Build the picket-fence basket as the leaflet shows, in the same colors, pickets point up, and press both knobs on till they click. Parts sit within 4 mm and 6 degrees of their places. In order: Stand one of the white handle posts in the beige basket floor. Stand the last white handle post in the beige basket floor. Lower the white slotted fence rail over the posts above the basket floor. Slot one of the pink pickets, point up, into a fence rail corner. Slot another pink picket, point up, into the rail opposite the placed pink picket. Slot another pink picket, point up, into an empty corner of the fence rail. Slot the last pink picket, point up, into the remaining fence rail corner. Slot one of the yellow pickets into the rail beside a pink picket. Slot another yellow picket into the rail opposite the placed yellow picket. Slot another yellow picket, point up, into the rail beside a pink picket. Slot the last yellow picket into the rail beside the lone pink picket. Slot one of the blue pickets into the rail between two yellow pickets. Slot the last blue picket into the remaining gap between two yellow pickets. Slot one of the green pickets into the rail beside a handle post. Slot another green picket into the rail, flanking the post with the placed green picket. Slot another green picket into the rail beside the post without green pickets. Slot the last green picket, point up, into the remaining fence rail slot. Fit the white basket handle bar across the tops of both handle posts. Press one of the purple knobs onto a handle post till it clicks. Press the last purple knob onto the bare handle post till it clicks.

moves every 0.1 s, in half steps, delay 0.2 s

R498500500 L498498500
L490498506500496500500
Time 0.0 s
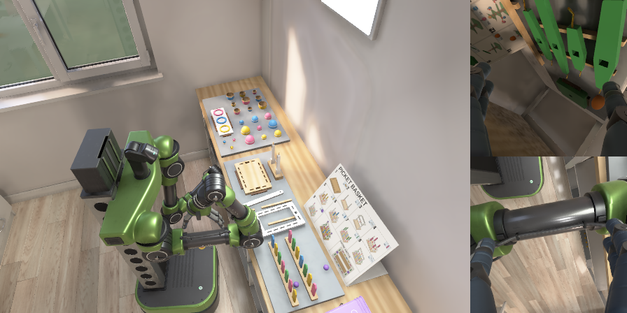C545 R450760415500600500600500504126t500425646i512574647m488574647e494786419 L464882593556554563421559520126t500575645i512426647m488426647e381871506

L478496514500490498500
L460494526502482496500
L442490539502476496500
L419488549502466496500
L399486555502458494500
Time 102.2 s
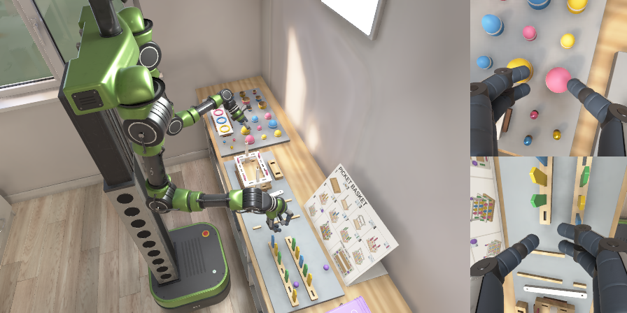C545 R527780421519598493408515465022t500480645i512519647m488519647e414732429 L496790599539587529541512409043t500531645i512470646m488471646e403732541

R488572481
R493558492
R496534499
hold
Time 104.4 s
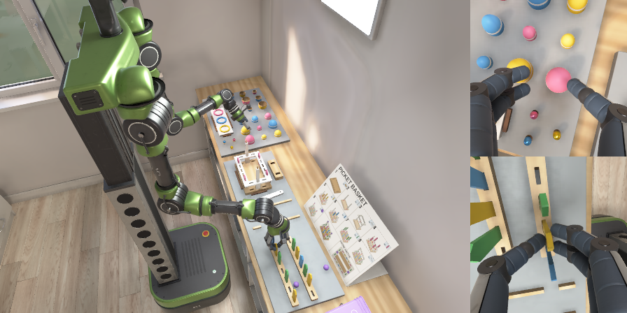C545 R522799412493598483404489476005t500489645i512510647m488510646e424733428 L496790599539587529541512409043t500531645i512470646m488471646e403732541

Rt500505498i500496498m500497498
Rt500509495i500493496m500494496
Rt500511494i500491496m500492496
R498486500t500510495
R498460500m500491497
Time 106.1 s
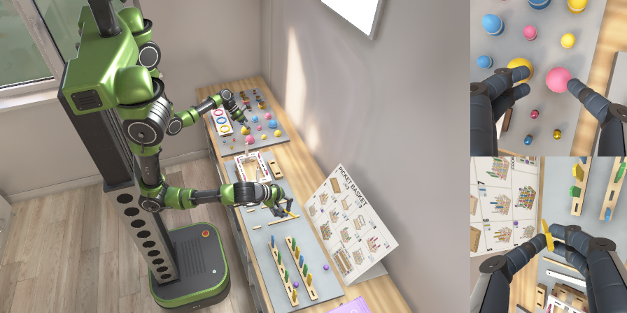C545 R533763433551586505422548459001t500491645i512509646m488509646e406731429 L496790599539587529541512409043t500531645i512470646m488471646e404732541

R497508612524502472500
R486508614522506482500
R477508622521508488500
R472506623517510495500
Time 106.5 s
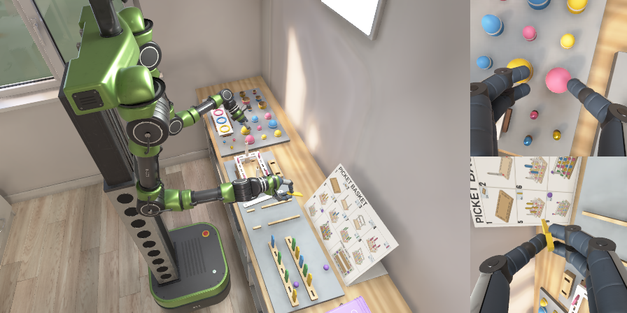C545 R538764457570569519439572467001t500491645i512509646m488509646e404730423 L496790599539587529541512409043t500531645i512470646m488471646e403732541

R470502614514510503500
R470502606512512509500
R465504609508512518500
R461504617507514526500
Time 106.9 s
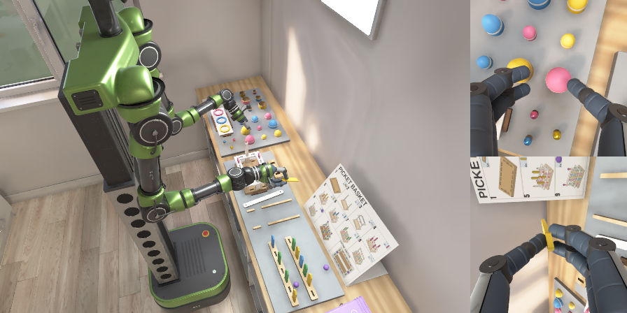C545 R534765475573565521440576477001t500491645i512509646m488509646e408731418 L496790599539587529541513409043t500531645i512470646m488471646e404732541

R457502626503514535500
R455500629499514545500
R453498635493512554500
R451498639487508563500
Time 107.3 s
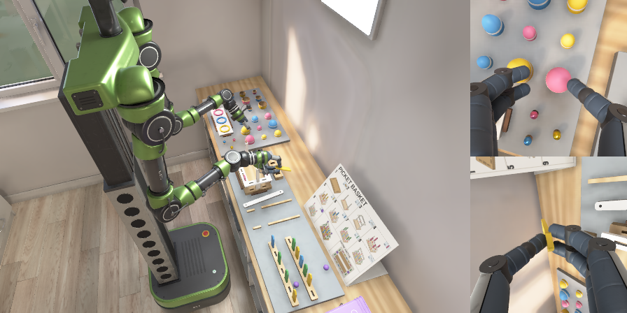C545 R528766497564574518427567486001t500491645i512509646m488509646e421733423 L496790599539587529541513409043t500531645i512470646m488471646e403732541

R451504639479500569500
R452508633473494572500
R459518618467490571500
R467528597464490566500
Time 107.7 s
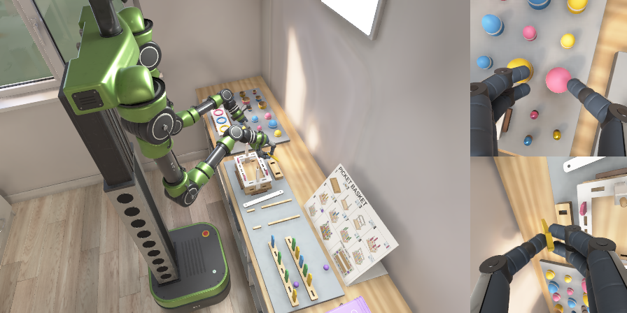C545 R520767517540591510410541487001t500491645i512509646m488509646e433732439 L496790599539587529541513409043t500531645i512470646m488471646e403732541

R477538569464492556500
R485544544471494541500
R492544521481496525500
R494542507
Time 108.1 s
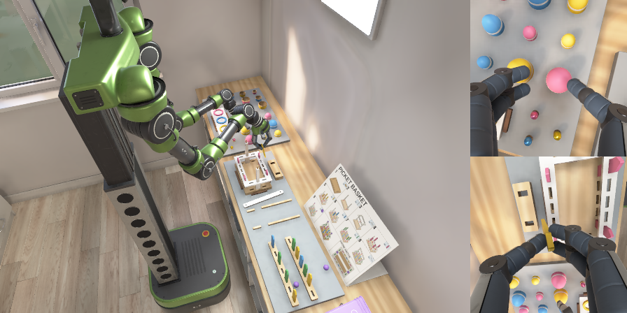C545 R514772535502600491403500478001t500491645i512509646m488509646e448723463 L496790599539587529541512409043t500531645i512470646m488471646e403732541

R496528499
R498514498
hold
hold
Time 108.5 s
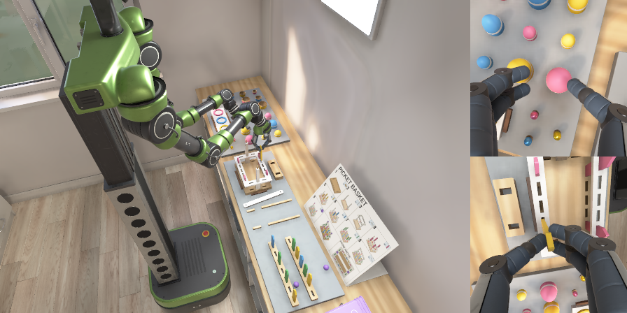C545 R512779538492598482404487476001t500491645i512509646m488509646e453718471 L496790599539587529541512409043t500531645i512470646m488471646e403732540

hold
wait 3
R499496496
hold
hold
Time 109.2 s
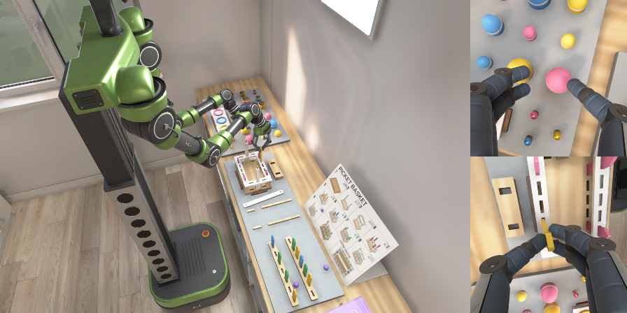C545 R513780538492598483404488476001t500491645i512509646m488509646e453718471 L496790599539587529541512409043t500531645i512470646m488471646e403732540

hold
R499504496502502502500
R499510496501504504500
R499518496501504504500
R499524496
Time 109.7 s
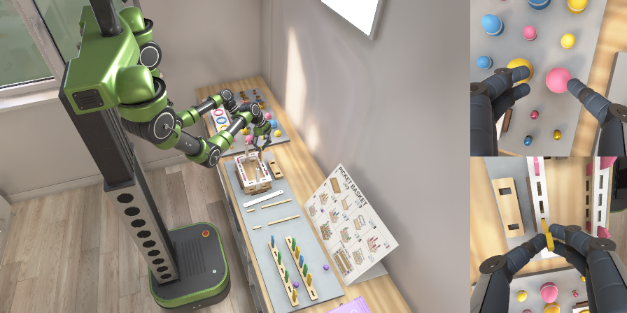C545 R513780538491598483404487477001t500491645i512509646m488509646e453718471 L496790599539587529541512409043t500531645i512470646m488471646e403732540

R498520498t500509497m500490496
hold
hold
hold
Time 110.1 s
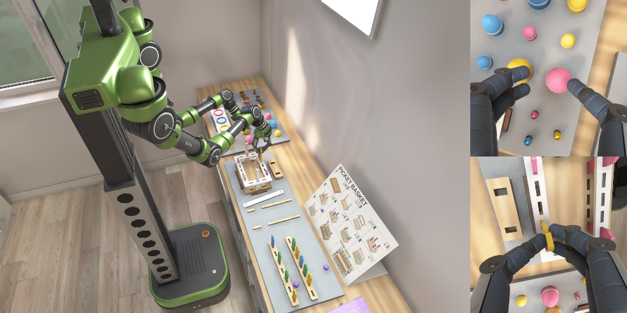C545 R513784538489598483403486478001t500490645i512508646m488508646e454717471 L496790599539587529541512409043t500531645i512470646m488471646e403732540

hold
R498522498
R498546498
R498558498
R498552498
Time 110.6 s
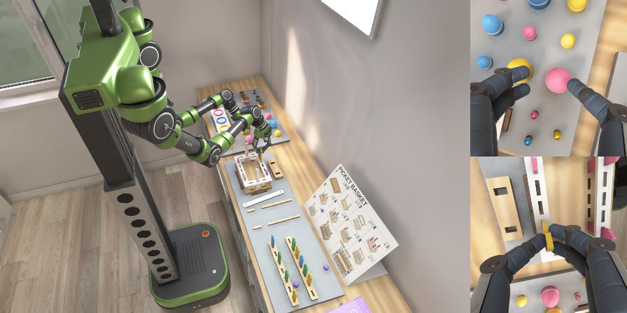C545 R513785538489598484403486478001t500490645i512508646m488508646e454717471 L496790599539587529541512409043t500531645i512470646m488471646e403732540

R498540498
R496532497
R498526498
R498522498
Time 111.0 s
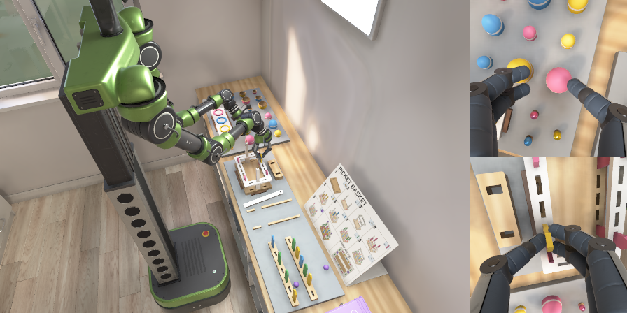C545 R513793538489598483403486478001t500490645i512508646m488508646e455716473 L496790599539587529541512409043t500531645i512470646m488471646e403732540

R499514496
hold
R499502496
R498500498
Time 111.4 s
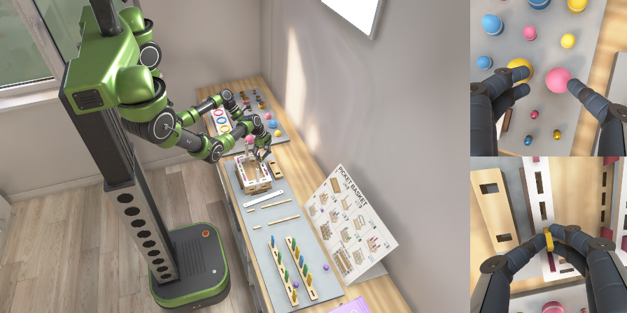C545 R513798538489598483403486478001t500490645i512508647m488508646e456715474 L496790599539587529541512409043t500531645i512470646m488471646e403732540

hold
hold
Rt500505498i500496498m500496498
R498500498t500500499i500499500m500499500
Rt500498500i500502500m500502500
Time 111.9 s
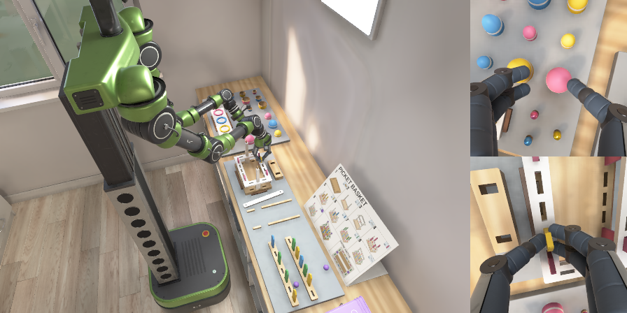C545 R513798538489598483403486478001t500490645i512508647m488508646e456715474 L496790599539587529541512409043t500531645i512470646m488471646e403732540

R498498498t500497500i500503500m500503500
R498474498t500497500i500504500m500504500
R501448496502500500500t500493500i500508500m500508500
R504426493505500495500t500493500i500508500
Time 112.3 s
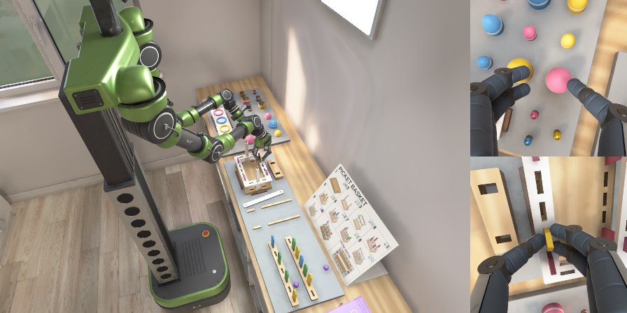C545 R513798538489598483403486478005t500488645i512510647m488510647e456715474 L496790599539587529541512409043t500531645i512470646m488471646e403732540

R510418484511502488500m500506500
R516426471522504474500
R527436457531506459500
R547446432539508443500
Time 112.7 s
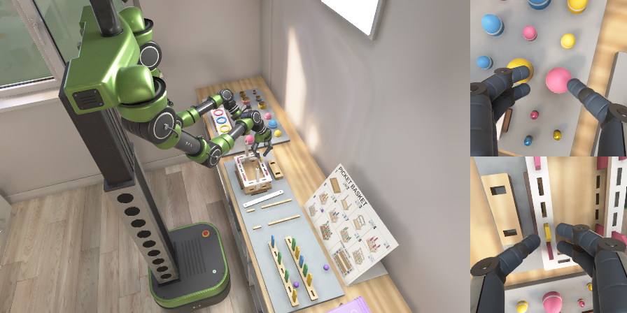C545 R513788537492599486403489478020t500481645i512518647m488517647e453718470 L496790599539587529541512409043t500531645i512470646m488471646e403732540

R566452410539510432500
R579464386534508427500
R583474374527504428500
R575484365518496434500
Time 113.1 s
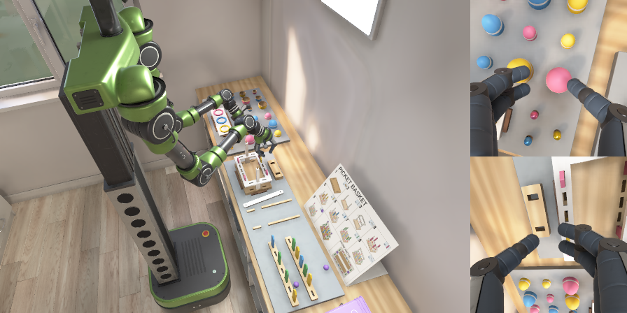C545 R523778526525597508405526485022t500480645i512519647m488519647e440730447 L496790599539587529541512409043t500531645i512470646m488471646e403732541

R562488360512490441500
R547490354506486450500
R534492356503482458500
R522496366498482469500
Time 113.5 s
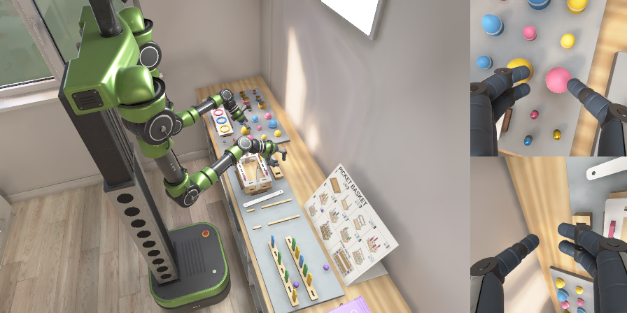C545 R535774507555582517418557488022t500480645i512519647m488519647e431732433 L496790599539587529541512409043t500531645i512470646m488471646e403732541

R514496376494484478500
R508498381490486488500
R506498373487488495500
R507498371483488503500
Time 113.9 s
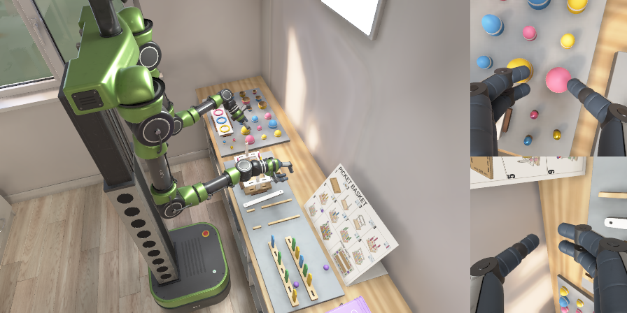C545 R541773484568569524433572481022t500480645i512519647m488519647e418732424 L496790599539587529541512409043t500531645i512470646m488471646e403732541

R505498378482492508500
R503502390483494513500
R502506392482498519500
R505508376478500528500
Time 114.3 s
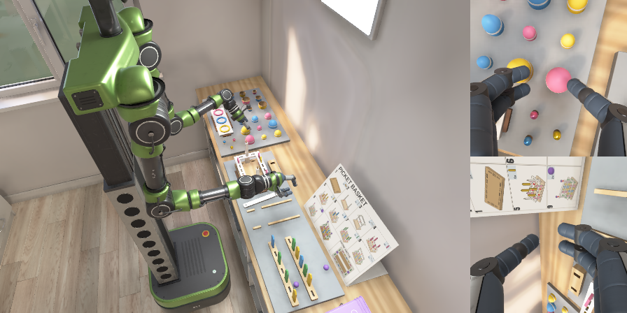C545 R542772464567571523436571471022t500480645i512519647m488519647e411732424 L496790599539587529541512409043t500531645i512470646m488471646e403732541

R508512357473506539500
R507518340471512551500
R506528334471520561500
R508542336471526572500
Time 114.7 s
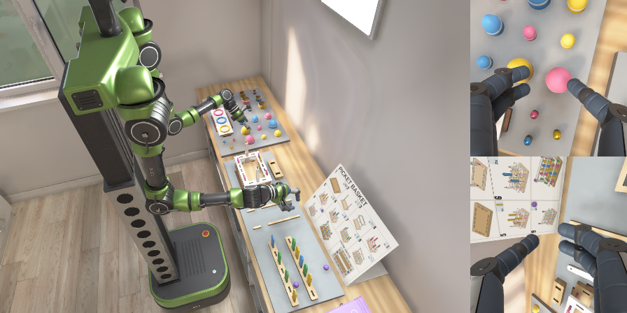C545 R543774444556582515427557462022t500480645i512519647m488519647e413732428 L496790599539587529541512409043t500531645i512470646m488471646e403732541

R508558353474530576500
R509576388478526575500
R507584426484520566500
R503578464491512545500
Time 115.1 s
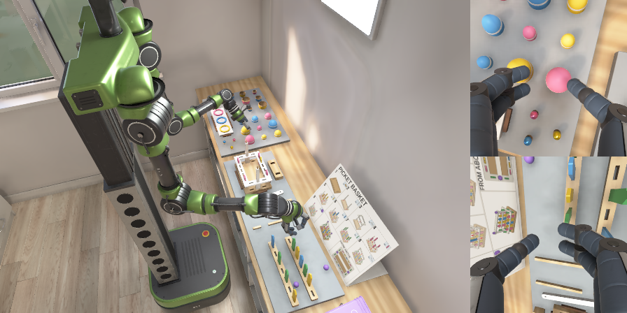C545 R543781416522598496408519467022t500480645i512519647m488519647e430733427 L496790599539587529541512409043t500531645i512470646m488471646e403732541

R500560488
R496534499
hold
hold
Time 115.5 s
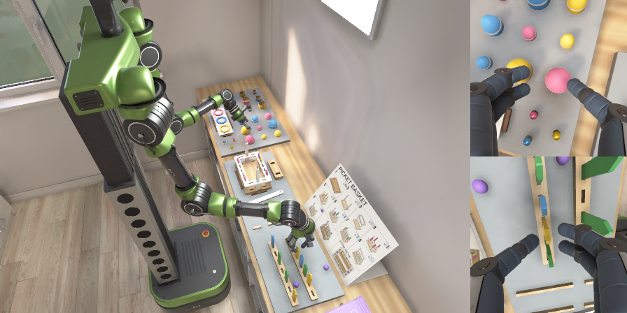C545 R544794406490599488404488475022t500480645i512519647m488519647e447730424 L496790599539587529541513409043t500531645i512470646m488471646e403732541

hold
hold
R500500500
hold
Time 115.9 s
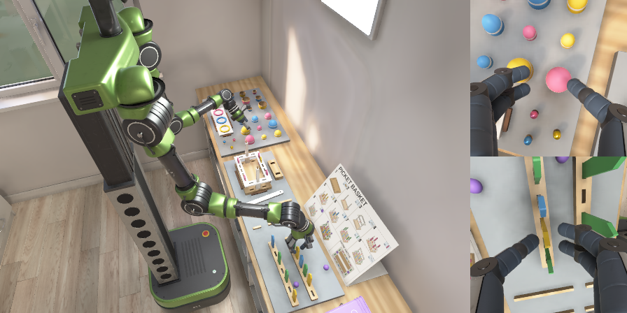C545 R543796407490599488404488476022t500480645i512519647m488519647e447730424 L496790599539587529541512409043t500531645i512470646m488471646e403732540

hold
R500498502
hold
R500500502
hold
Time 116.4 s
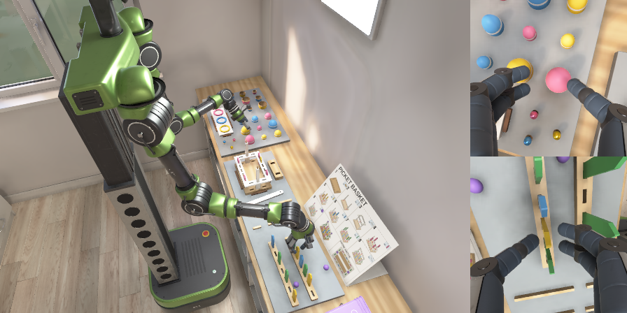C545 R544796407490599488404488475022t500480645i512519647m488519647e447730424 L496790599539587529541513409043t500531645i512470646m488471646e403732541

hold
hold
R496510501t500505500i500495500m500495500
R496520501500500498500
R495522503t500505500i500495500m500495500
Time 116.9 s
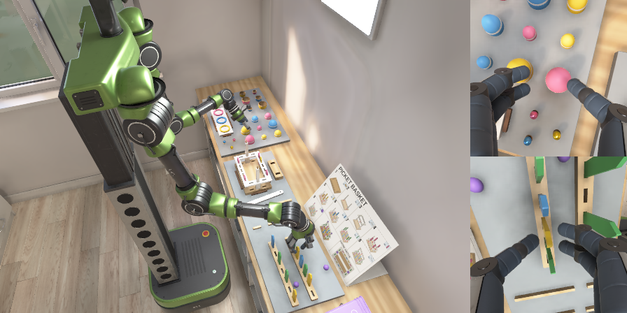C545 R544797407490599488404488475022t500480645i512519647m488519647e448730424 L496790599539587529541513409043t500531645i512470646m488471646e403732541

R498512502t500505500i500494500m500495500
Rt500505500i500495500m500495500
Rt500505500i500494500m500495500
Rt500505500i500494500m500495500
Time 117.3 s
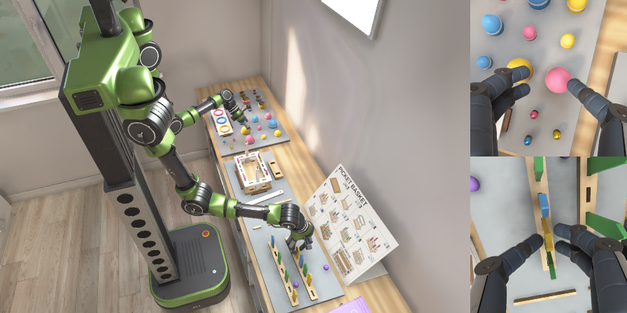C545 R544800407491599488404488475011t500486645i512514647m488514647e447730424 L496790599539587529541513409043t500531645i512470646m488471646e403732541

Rt500503500i500494500m500495500
Rt500503499i500498499m500498499
Rt500507496i500495497m500495497
Rt500511494i500493496m500493496
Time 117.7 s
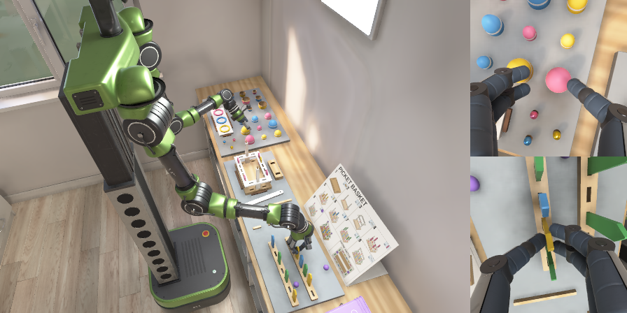C545 R544800407491599488404488475003t500489646i512509648m488510647e447730424 L496790599539587529541513409043t500531645i512470646m488471646e403732541

Ri500492496m500492496
R498486500
R498464500i500492496
R498436500m500492497
